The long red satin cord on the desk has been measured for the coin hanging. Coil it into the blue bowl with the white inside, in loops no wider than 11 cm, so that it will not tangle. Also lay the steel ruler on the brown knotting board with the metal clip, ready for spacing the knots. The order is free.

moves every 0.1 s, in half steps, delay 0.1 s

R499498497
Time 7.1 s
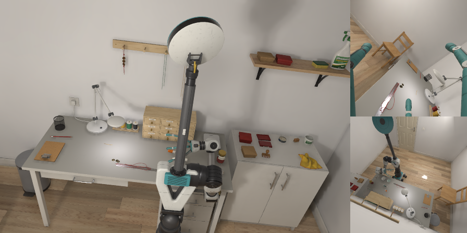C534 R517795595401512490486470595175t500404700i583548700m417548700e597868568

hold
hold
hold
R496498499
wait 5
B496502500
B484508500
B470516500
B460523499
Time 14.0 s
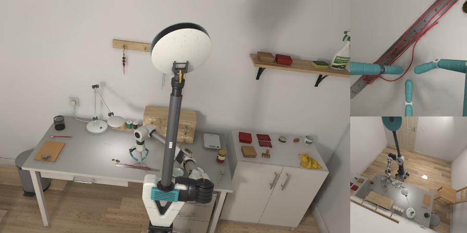C534 R468875636500600500479500598024t500482667i516509667m484509667e545809590

R501528498
R501520498
R501512498
hold
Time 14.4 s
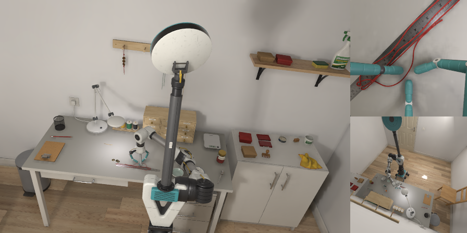C534 R468879636499600500479500598023t500483666i516509667m484509667e545811589

R500508500501500498500
Rt500499502
hold
Rt500498503m499500501
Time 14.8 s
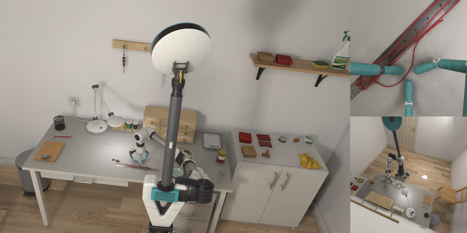C534 R468879636500600500479500598023t500483666i516509667m484509667e545811589

Rt500503502i496497501m504497501
hold
Rt500504501i496497500
Rt500504501i496498500m504498500
Ri496498500m504498500
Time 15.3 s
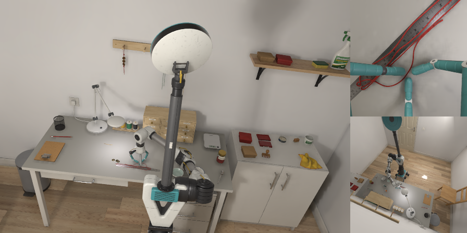C534 R468879636500600500479500598014t500487666i511506667m488506667e544811589

Rt500503502i496498501
Rt500503502i496498501m504498501
Rt500503502i496498501m504498501
Rt500503502i496498501m504498501
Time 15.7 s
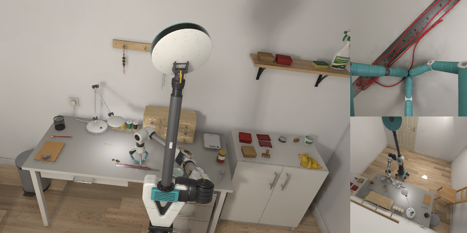C534 R468879636500600500479500598002t500493666i506504667m493504667e544811589

Rt500503502i496498501m504498501
Rt500504501i496497500m504497500
Rt500504501i495497500m505497500
Rt500505500
Ri494497499m506497499
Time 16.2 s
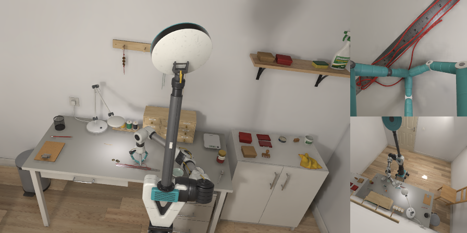C534 R468879636500600500479500598000t500495668i505503669m494503669e544811589

Rt500505500
Rt500506499
Ri494496498
hold
Rt500505499
hold
Rt500502499i497498498m503498498
Rt500509494i489493492m512493492
Rt500516488i480488484m520488484
Rt500521484i474485479m526485479
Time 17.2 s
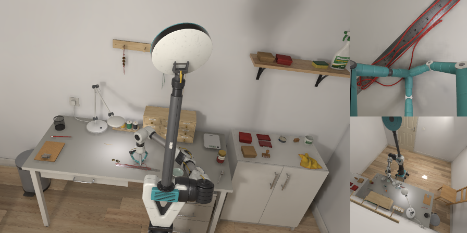C534 R468879636500600500479500598000t500496668i505503669m494503669e545811589

R501506498
R501498498
R501486498
R501470498
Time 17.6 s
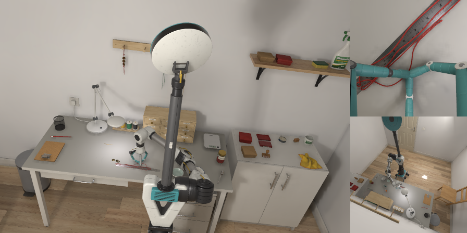C534 R468879636500600500479500598000t500498666i504504667m496504667e545811589

R499448497504500501500
R499432497509500505500
R499414497515500510500
R501396498522500517500e555482514
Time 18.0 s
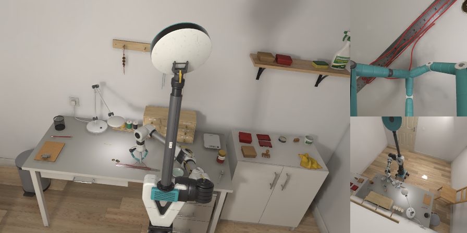C534 R468873636499600502479498598000t500498666i504504667m496504667e547808590

R501384496527500519500e562482512
R502378494529500519500e560478512
R500374496531500520500e554470510
R500372496530500522500e550468508
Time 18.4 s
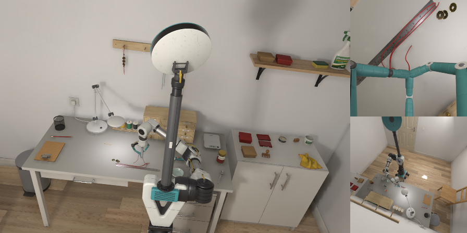C534 R468854637489598517480481596000t500498666i504504667m496504667e557804593

R499372497529500519500e540464507
R499374497524500515500
R497374497517500511500
R497374497514500509500
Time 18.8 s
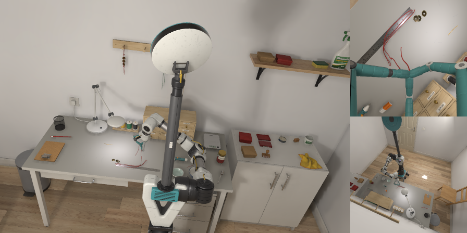C534 R467831638477591534484462591000t500498666i504504667m496504667e564798594

R497372497512500509500
R499372497510500508500e496440505
R499372497512500507500e493442502
R497374497512500509500
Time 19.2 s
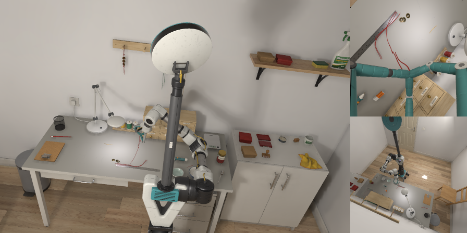C534 R467809638472587541486455588000t500498666i504504667m496504667e565786595

R497374497515500510500
R499374497517500511500
R499396497517500511500
R499436497
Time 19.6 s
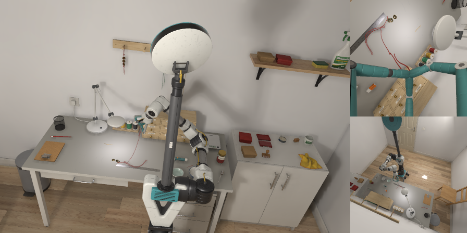C534 R467787639467582548489447584000t500498666i504504667m496504667e564776595

hold
hold
hold
hold
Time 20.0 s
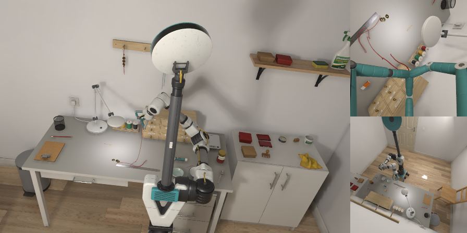C534 R467779639465578551491443581000t500498666i504504667m496504667e565772595

hold
hold
hold
hold
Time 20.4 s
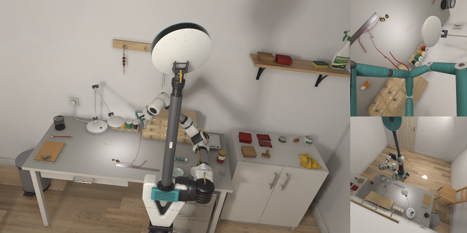C534 R467779639465578551491442581000t500498666i504504667m496504667e565772595

hold
hold
hold
hold
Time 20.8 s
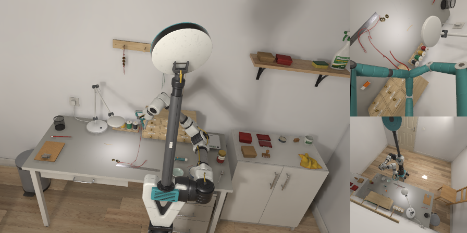C534 R467779639465578551491442581000t500498666i504504667m496504667e565772595

hold
hold
hold
hold
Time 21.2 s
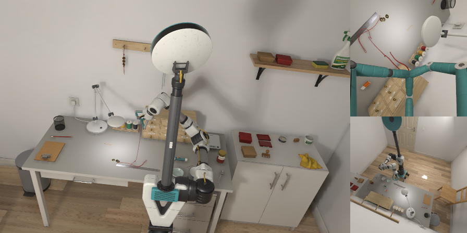C534 R467779639465578551491442581000t500498666i504504667m496504667e565772595

hold
hold
hold
hold
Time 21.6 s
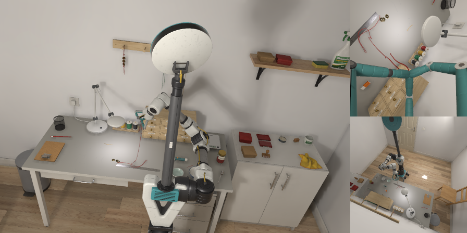C534 R467779639465578551491442581000t500498666i504504667m496504667e565772595

hold
hold
hold
hold
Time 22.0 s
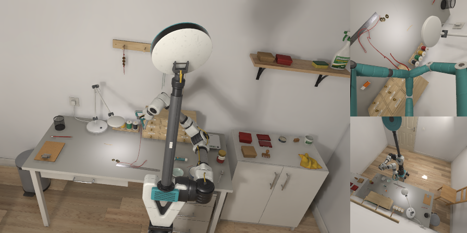C534 R467779639465578551491442581000t500498666i504504667m496504667e565772595

hold
hold
hold
hold
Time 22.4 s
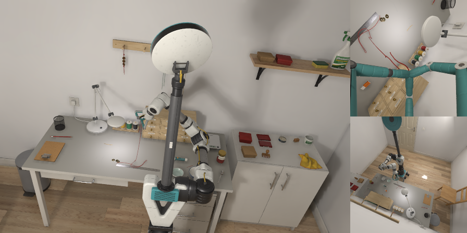C534 R467779639465578551491442581000t500498666i504504667m496504667e565772595

hold
hold
hold
hold
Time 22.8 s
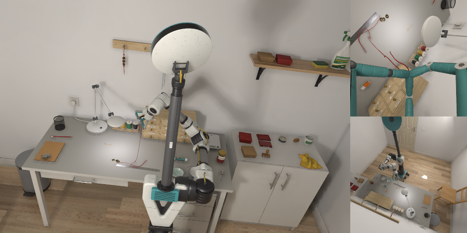C534 R467779639465578551491442581000t500498666i504504667m496504667e565772595

hold
hold
hold
hold
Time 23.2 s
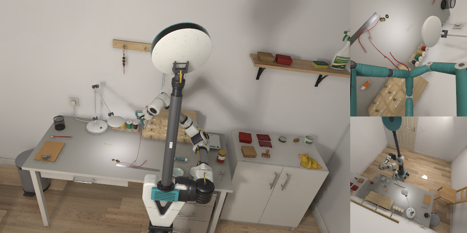C534 R467779639465578551491442581000t500498666i504504667m496504667e565772595

hold
hold
hold
hold
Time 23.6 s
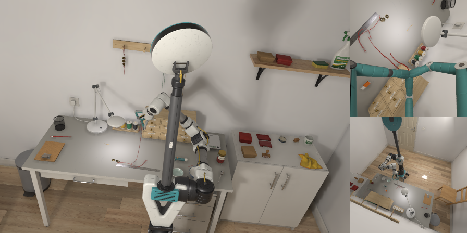C534 R467779639465578551491442581000t500498666i504504667m496504667e565772595

hold
hold
hold
hold
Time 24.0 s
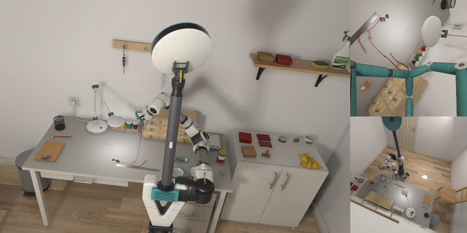C534 R467779639465578551491442581000t500498666i504504667m496504667e565772595

hold
hold
hold
hold
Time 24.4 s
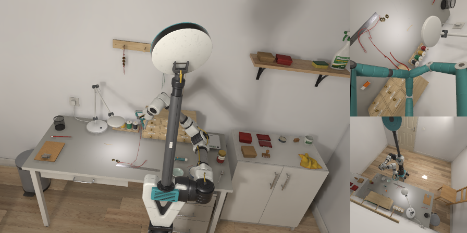C534 R467779639465578551491442581000t500498666i504504667m496504667e565772595

hold
hold
hold
hold
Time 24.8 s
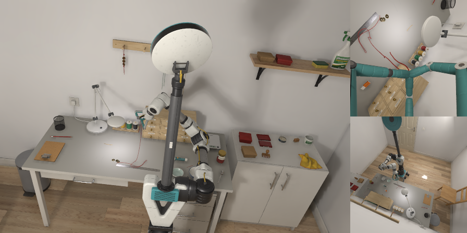C534 R467779639465578551491442581000t500498666i504504667m496504667e565772595

hold
hold
hold
R499456497507500505500e498488499
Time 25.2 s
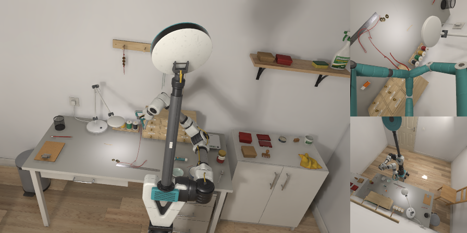C534 R467779639465578551491442581000t500498666i504504667m496504667e565772595

R499414497514500509500e501468496
R497380497519500511500e498450493
R498372495520500514500e499446491
R497372497520500514500
